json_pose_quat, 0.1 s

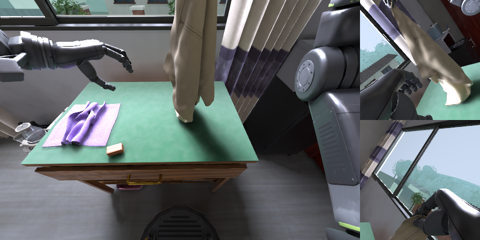R 581 -43 736, 37 59 -72, 50 52 69, 0, tips 15 42 125, 23 51 126, 8 53 126, -12 47 122, -28 49 110. L 500 181 439, 30 -37 -88, -56 68 -48, 60, tips 15 -9 124, 21 -84 125, 4 -84 125, -13 -85 122, -27 -87 109. Base. Head 0 39. Camera 171 1 631, 65 0 -76, 0 -100 0
{"right": {"position": [0.581, -0.043, 0.736], "rotation": [0.077, 0.321, 0.869, 0.368], "gripper": 0.000, "thumb": [0.015, 0.042, 0.125], "index": [0.023, 0.051, 0.126], "middle": [0.008, 0.053, 0.126], "ring": [-0.012, 0.047, 0.122], "little": [-0.028, 0.049, 0.110]}, "left": {"position": [0.500, 0.181, 0.439], "rotation": [0.084, -0.327, 0.912, -0.233], "gripper": 0.060, "thumb": [0.015, -0.009, 0.124], "index": [0.021, -0.084, 0.125], "middle": [0.004, -0.084, 0.125], "ring": [-0.013, -0.085, 0.122], "little": [-0.027, -0.087, 0.109]}, "base": [0.000, 0.000, 0.000], "head": [0.000, 0.680]}

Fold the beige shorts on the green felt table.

{"right": {"position": [0.575, -0.043, 0.741], "rotation": [0.093, 0.256, 0.891, 0.363], "thumb": [0.022, 0.087, 0.096], "index": [0.017, 0.024, 0.111], "middle": [0.005, 0.038, 0.118], "little": [-0.028, 0.049, 0.109]}, "left": {"middle": [0.004, -0.085, 0.125]}}
